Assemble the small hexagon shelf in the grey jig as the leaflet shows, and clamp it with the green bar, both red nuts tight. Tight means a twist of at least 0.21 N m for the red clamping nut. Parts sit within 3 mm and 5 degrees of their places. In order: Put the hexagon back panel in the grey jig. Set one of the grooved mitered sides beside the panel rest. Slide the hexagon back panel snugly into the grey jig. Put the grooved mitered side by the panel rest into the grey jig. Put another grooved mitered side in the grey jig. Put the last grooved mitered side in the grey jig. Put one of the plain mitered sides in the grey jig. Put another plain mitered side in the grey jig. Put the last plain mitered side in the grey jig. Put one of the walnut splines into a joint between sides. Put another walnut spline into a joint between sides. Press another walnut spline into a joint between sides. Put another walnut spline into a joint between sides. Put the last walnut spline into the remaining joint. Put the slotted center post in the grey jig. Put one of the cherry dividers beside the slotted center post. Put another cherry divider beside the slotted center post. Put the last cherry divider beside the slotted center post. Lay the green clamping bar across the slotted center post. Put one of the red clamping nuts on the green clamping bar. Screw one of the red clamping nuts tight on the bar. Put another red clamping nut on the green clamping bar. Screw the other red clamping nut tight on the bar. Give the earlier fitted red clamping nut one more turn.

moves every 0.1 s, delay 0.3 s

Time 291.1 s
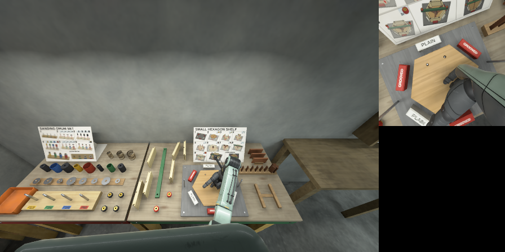C542 R535715343429560464550580534078t520490648i519620650m508554576r486552567e530661271 E586542

R504504504496499507500i504515495
R503504503497499507500
R502504503498500505500i504517494
R501504502499500503500
hold
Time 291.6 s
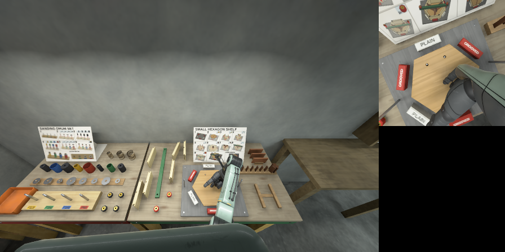C542 R536714344425554461545584531077t520490648i520618650m508554576r486552567e532659275 E586542

Ri503517494
hold
hold
R500505502
R498500501502500497500i503517494
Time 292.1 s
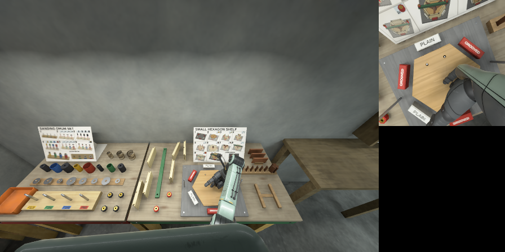C542 R536714344424551461542586529078t520490648i520619650m508554576r486552567e534658276 E586542

R495494500505500492500i503517494
R496487501505500493500
R498483501503500495500
R501488502i501505498
R500497500i499494502m500500501r500499501
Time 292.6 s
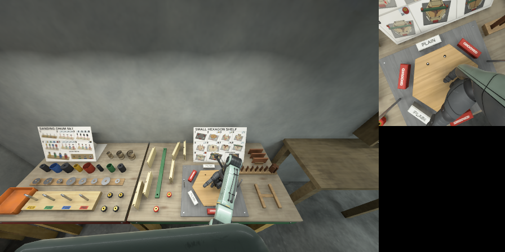C542 R534712342428559463549581532081t520490648i520627648m508554576r486552567e531661272 E586542

Ri497488505m500499506r500498506
Ri497489504m500500507r500497508
Ri498493503m500500507r500497508
R500500500m500500507r500499506
R500500501m500499506r500500504
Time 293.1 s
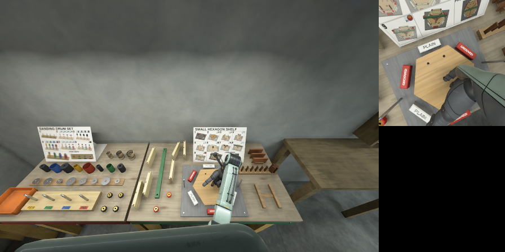C542 R534708343430561464551579534080t520490648i520626648m508553581r486550572e529661270 E586542

Rr500500503
Rm500500502
Rm500500501
hold
hold
Rm500500501
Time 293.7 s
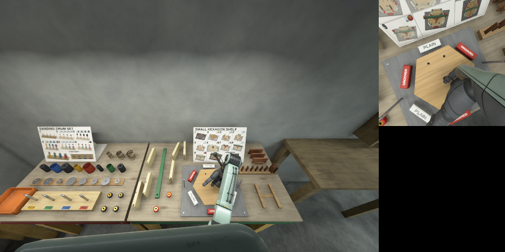C542 R534708343430561464551579534078t520490648i520622649m508553589r486548579e529661271 E586542

Rt500499500i503501500m499501514
Rt500498499i507502500m498512537
Ri508503500m499546555
Rt500499500i508502500m501569545
Rt500499500i505501500m502552522
Rm502530502
Rt500499500m501512499
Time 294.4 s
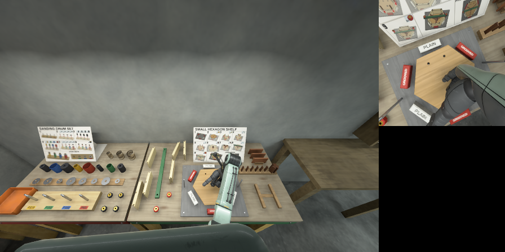C542 R534708343430561464551579534095t520488647i527625649m506578639r486548580e529661270 E586542

hold
Rt500503501i500496501m500495501
R499499501501502499500t500506501i500492500m500488500
R498495502503505498500t500509501i500490500m500488500
R495489502505510495500t500510501i500490500m500490500
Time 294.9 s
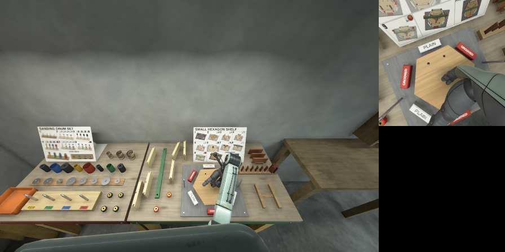C542 R534708343430561464551579534115t519487647i531625649m508625650r486548580e529661270 E586542

R492483504507516492500t500511500i500490500m500491500
R489477505509520489500t500511500i500489500m500490500
R487472506509523488500t500510500i500489500m500489500
R486470506509524487500t500509500i500489500m500489500
R486472507508522487500t500510500i500489500m500489500
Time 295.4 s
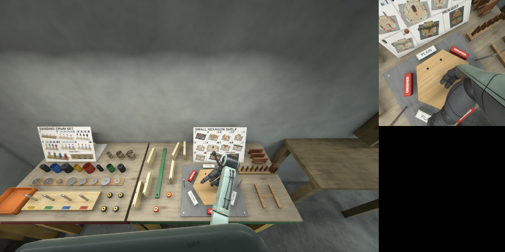C542 R531703346431571484565570529087t520501649i531609650m508607650r486548580e526664265 E586542

R487478507506519488500t500510500i500489500m500489500
R490485506504515490500t500509500i500489500m500489500
R494491504502510494500t500510500i500490500m500495500
R497496502501505497500t500510500i500495500m500496500
Rt500500499i500499500
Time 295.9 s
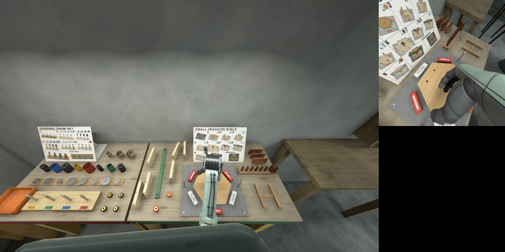C542 R525688351454586522589546505052t520518649i531590650m508588650r486548580e516667257 E586542

Rt500506499i500496500m500494499r500500499
Rt500501500i500499500m500499500r500500501
Rt500504500i500499500
Rt500503500i500499500m500500499r500500501 B499500498
Rt500510498i499495499m500495499r500500497 B492500488
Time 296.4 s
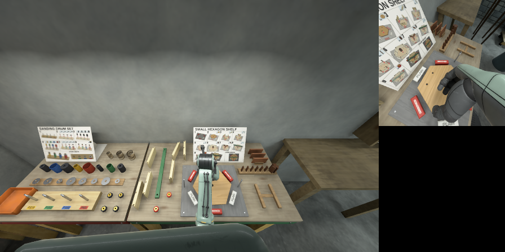C542 R524687352458587525590544501036t520527648i531582650m508581649r486548579e516667258 E586542

Rt500501500i500501500m500501500r500500499 B482500474
R499499499i500502500m500502501 B473501462
B470501456
Rr500500501 B473501460
B480501471
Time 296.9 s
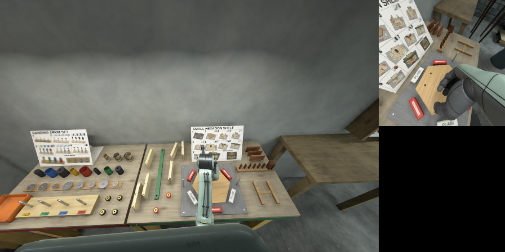C542 R524687352457587525590544501033t520530648i530582650m508582649r486548579e515667258 E586542

B491500487
R502501501 B498500502
B501500513
B500500522
R498499500 B500500531
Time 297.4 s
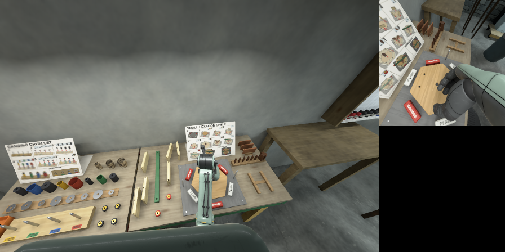C542 R525687352458587525590543501035t520529648i530583650m508583650r486548580e516667258 E586542

B500500539
B500500545
B500500551
R500500500 B500500556
B500500560
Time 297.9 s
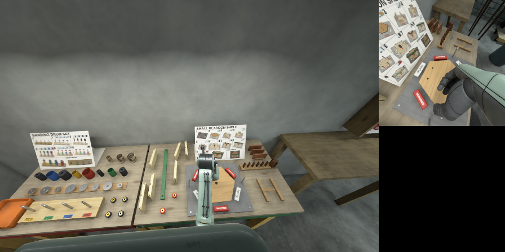C542 R524687352457587525590544501035t520529648i530583650m508583650r486548580e516667258 E586542

B500500563
R499500500 B500500564
B500500563
B500500562
B500500560
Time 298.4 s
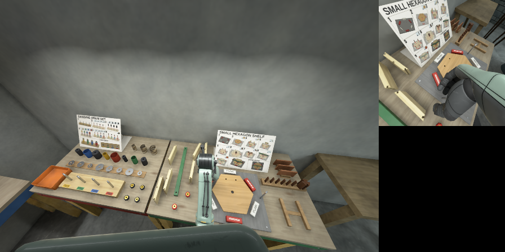C542 R524687352457587525590544501035t520529648i530583650m508583650r486548580e516666258 E586542

B500500556
B500500550
B500500544
B500500536
R501500499 B500500528
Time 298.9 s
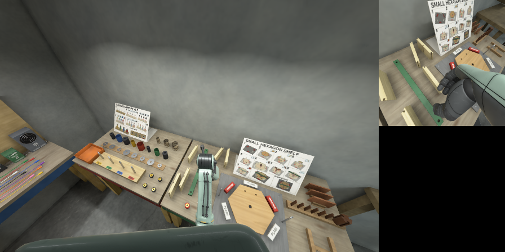C542 R524687352458587525590544501035t520529648i530583650m508583650r486548580e516666257 E586542

B500500520
B500500511
R501500500
hold
hold
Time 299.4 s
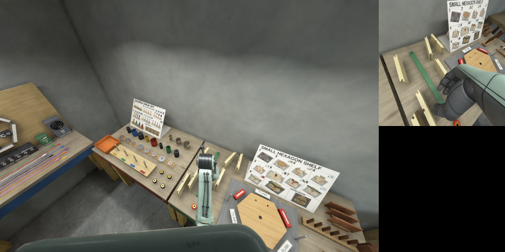C542 R524687352458587525590544501035t520529648i530583650m508583650r486548580e516667258 E586542

hold
hold
E493500
E473500
E443500
E410500
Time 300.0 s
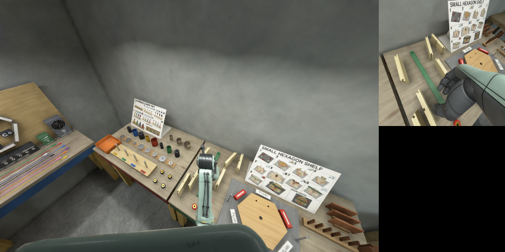C542 R524687352457587524590544502035t520529648i530583650m508583650r486548580e515667258 E586542

E383500
E367500
E364500
E376500
E400500
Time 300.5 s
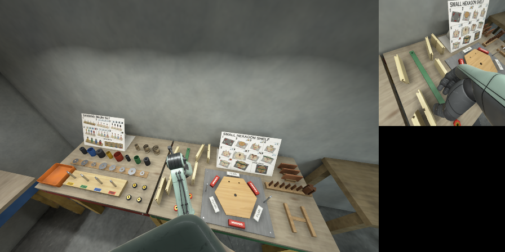C542 R474687351451587505582544537035t520529648i530583650m508583650r486548580e504667261 E562542

E433500
hold
hold
hold
hold
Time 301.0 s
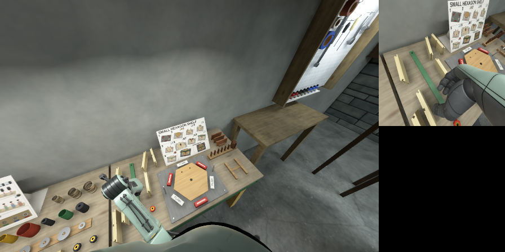C542 R414687317456587478548544576035t520529648i530583650m508583650r486548580e488667258 E529542

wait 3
R499501499501501500500
R497502498503503499500
R494505496506508498500
R490508494509514497500
R485514492512518495500
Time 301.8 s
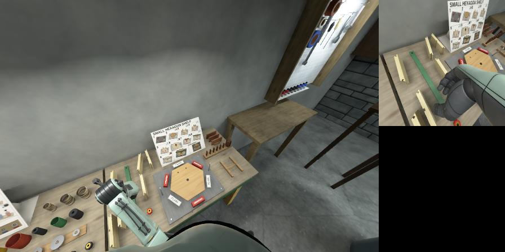C542 R411688314457587478547543577035t520529648i530583650m508583650r486548580e487667257 E528542

R482519491515520494500
R481522491515520493500
R482523492513518493500
R484521493511516493500
R486520494510514493500m500499500
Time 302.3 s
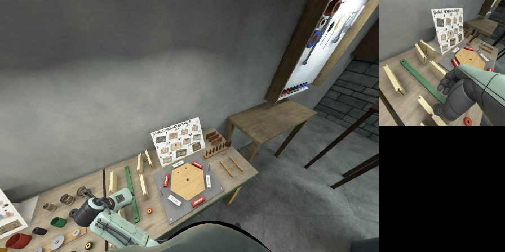C542 R405694312461592507569524568035t520529648i530583650m508583650r486548580e483666254 E528542

R490516496507510495500t500501500
R494512497503506497500t500507499i500497500m500497499r500500499
R498507498t500502500i500498500m500498500r501500500
R500504500500500500500t500504500m500498500r500500499
R500501500500500500500t500498500m500501500r500500501
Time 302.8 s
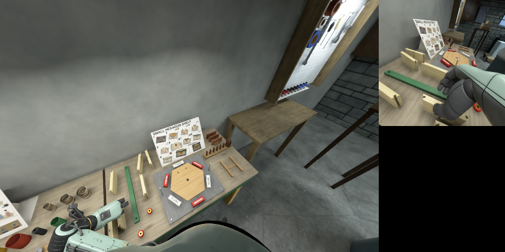C542 R398706310480591536588501547034t520529648i530583650m508582650r486548580e467661252 E528542

R500500500t500499500m500501500
hold
hold
hold
R502508499m500499500
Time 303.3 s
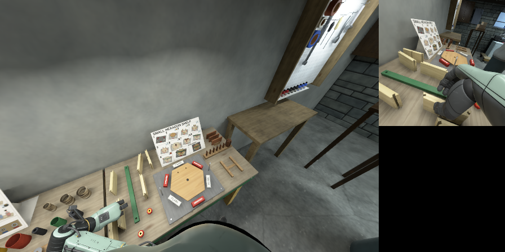C542 R397708310482591536589500545030t520532648i530581650m508581649r487548580e466660252 E528542

R503516498i500499500
R502518498t500504500i500495500m500495500
R500515499t500507500i500492500m500492500
R500508500t500510500i500490500m500490500
R500502500499499501500t500509500i500495500m500495500
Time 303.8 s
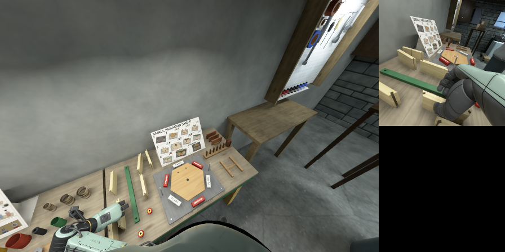C542 R398711309482591536589500545030t520531648i530581650m508581650r487548580e467661252 E528542

Rt500499500i500495500m500495500
R501500500500500500500t501507497i499496498m500496498r500500498
Rt502517494i499491497m499491496r500500496
Rt503528490i498489495m499489494
Rt503526491r500500496
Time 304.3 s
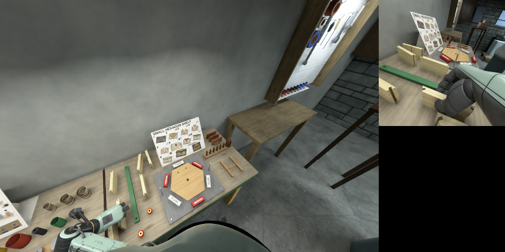C542 R398715309481591536589501546015t520538649i531573650m508573650r487548580e467661252 E528542

R500497500t503526491i498488496m500488495r500500497
R502492501i498487496r500500497
R508481505500499500500r500500497
R515471510500498500500t502525491m499487494r500501497
R526464517500497500500
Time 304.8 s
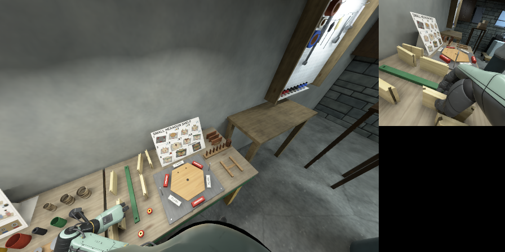C542 R398715309481591536589500546012t520540648i530571649m508571649r487548575e467661252 E528542

R534461523500496500500r500501497
R540460527501495500500
R543459530501494499500
R545464532501494499500r500501498
R546472532501495500500
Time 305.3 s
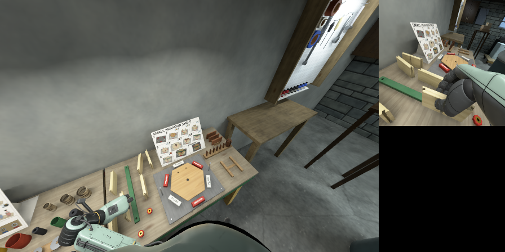C542 R409699316479592534586501550012t520540648i531571650m509571650r487549571e477664253 E528542

R546483531501495500500
R546493531501494499500r500501499
R546498532501494499500
R546499532501495499500
R546500531501495499500
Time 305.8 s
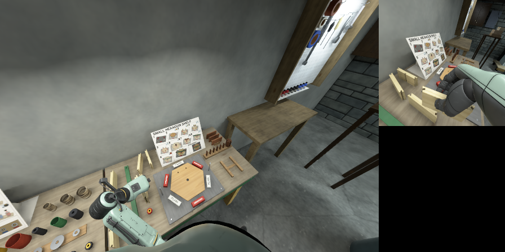C542 R433682333474591531580502560012t520540648i531571650m509571650r487551568e492668253 E528542

R545501531501494500500
R545502531502494500500
R545503531502495500500
R544507530501495499500
R543512530501495499500
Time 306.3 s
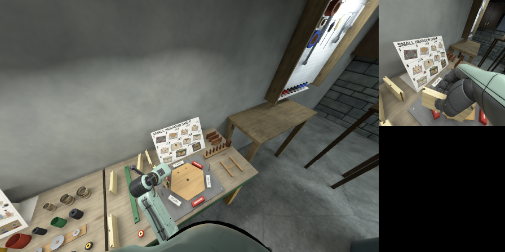C542 R461681352471592527571502570012t520540648i531571650m509571650r487551567e504669249 E528542

R544516531501495500500
R545521532501495500500
R546524532501495499500
R546525532501494499500
R544525530501495500500
